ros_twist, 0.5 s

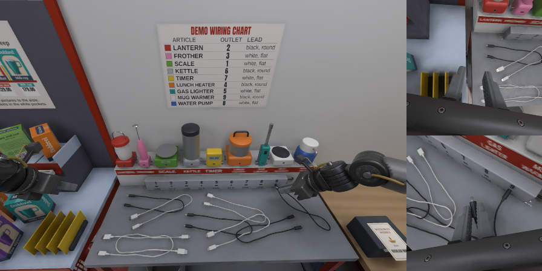R 547 -344 122, 41 41 -82, 71 -71 0, 10. L 504 406 247, 50 -13 -86, -25 -97 0, 30. Base. Head -3 36. Camera 137 -4 695, 81 -4 -59, -5 -100 0

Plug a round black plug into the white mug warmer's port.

right_twist: {linear: {x: 0.074, y: -0.075, z: 0.056}, angular: {x: 0.00, y: 0.01, z: -1.18}}
right_gripper: {position: 0.000}
left_twist: {linear: {x: 0.000, y: 0.000, z: 0.000}, angular: {x: 0.00, y: 0.00, z: 0.00}}
left_gripper: {position: 0.030}
cmd_vel: {linear: {x: 0.000, y: 0.000}, angular: {z: 0.000}}
head: {pan: 0.00, tilt: 0.00}
